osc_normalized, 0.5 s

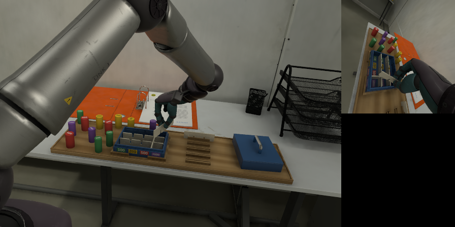R 590 -267 111, 12 4 -99, 62 78 10, 0, tips 15 39 124, 24 52 125, 6 53 125, -11 43 56, -22 42 51. Base. Camera -205 -222 538, 90 -7 -44, -4 -100 8

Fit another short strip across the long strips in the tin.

[0.008, 0.301, -0.039, -0.028, -0.021, 0.567, 1.00, 0.000, 0.000, 0.000, 0.000, 0.000, 0.000, 0.000, 0.000, 0.000, 0.000, 0.000, 0.000, 0.000, 0.000, 0.000, 0.000, 0.000, 0.000]
